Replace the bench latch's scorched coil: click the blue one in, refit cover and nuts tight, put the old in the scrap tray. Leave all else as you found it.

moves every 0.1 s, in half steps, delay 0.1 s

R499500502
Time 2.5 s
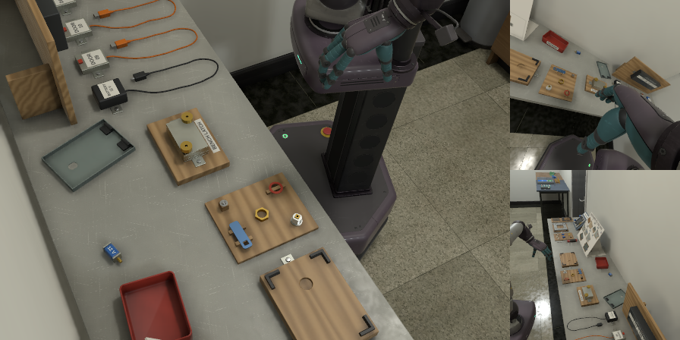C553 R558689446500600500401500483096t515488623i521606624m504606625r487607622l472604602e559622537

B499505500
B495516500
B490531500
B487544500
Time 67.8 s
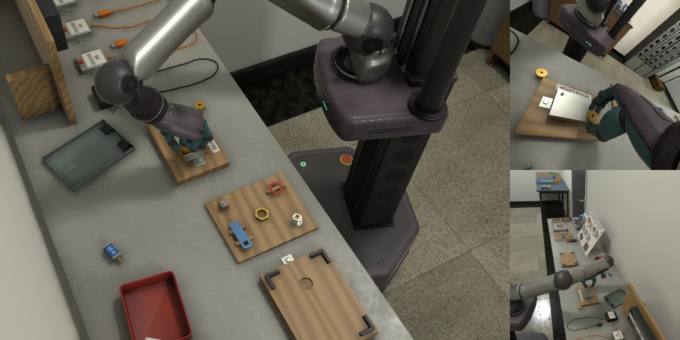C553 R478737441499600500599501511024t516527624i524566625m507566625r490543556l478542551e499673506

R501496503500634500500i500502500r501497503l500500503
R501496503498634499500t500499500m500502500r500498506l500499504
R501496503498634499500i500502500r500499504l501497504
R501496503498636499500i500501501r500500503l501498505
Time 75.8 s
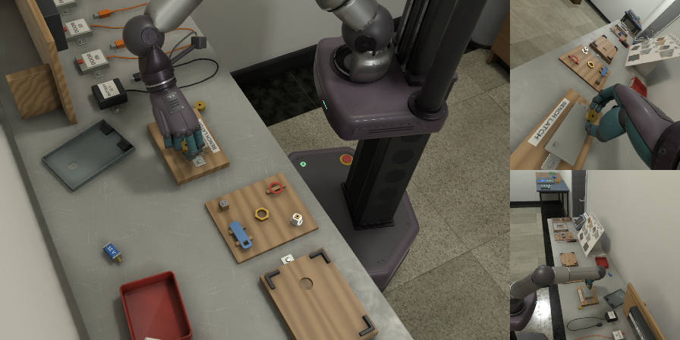C553 R478736442501600501547501412029t514525624i524569625m506569625r490540563l478540556e513655525

R501498503499634502500r500500502
R501500503499634502500r500500502
R501500503499620502500l501500501
R501498503499598502500
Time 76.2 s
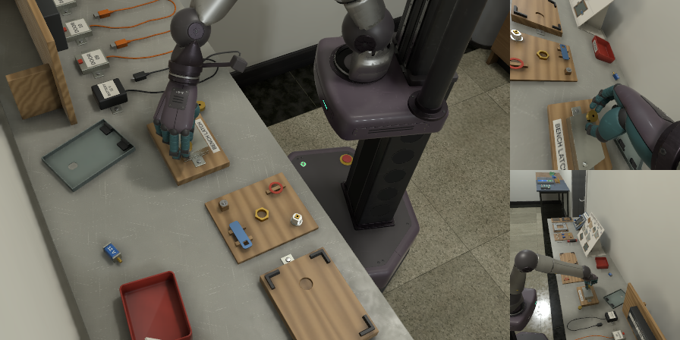C553 R478737442501600501469501405029t514525624i524569625m506569625r490541565l478540558e533639523

R501494503499580504500
R501494503499572502500l500499501e572478431
R502494501499568502500
R502496501499566502500e554492439
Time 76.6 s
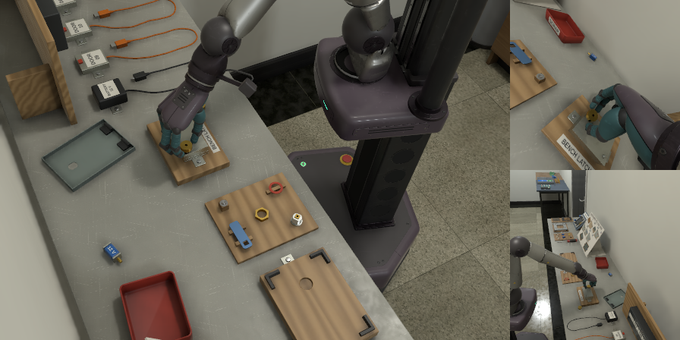C553 R478737442501600501427501431029t514525624i524569625m506569625r490541566l479539559e549632509

R502496501499564502500
R501496503499564502500
R499496502499572502500e532502446
R499496502501584503500
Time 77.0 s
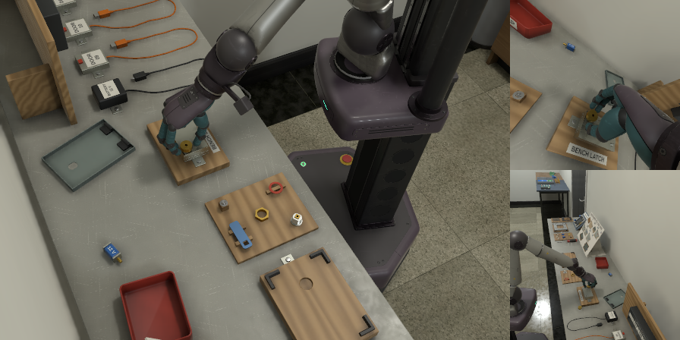C553 R478737442501600500407501464029t514525624i524569625m506569625r490541566l478539560e558631499

R499496502501596503500
R500496500501610503500
R500498500499622502500
R502498501500630500500
